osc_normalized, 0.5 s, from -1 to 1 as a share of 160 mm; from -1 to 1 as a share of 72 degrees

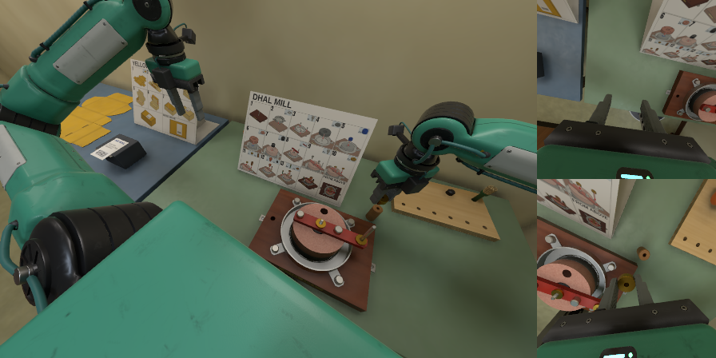R 502 -54 161, 0 0 -100, 70 -71 0, 30. L 368 460 300, 0 0 -100, 17 -99 0, 53. Base. Camera 118 45 548, 54 36 -76, 56 -83 0

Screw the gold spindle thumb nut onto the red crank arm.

[-0.544, 0.429, 0.078, 0.002, 0.001, 0.239, 1.00, 0.000, 0.000, 0.000, 0.000, 0.000, 0.000, 0.03, 0.000, 0.000, 0.000]
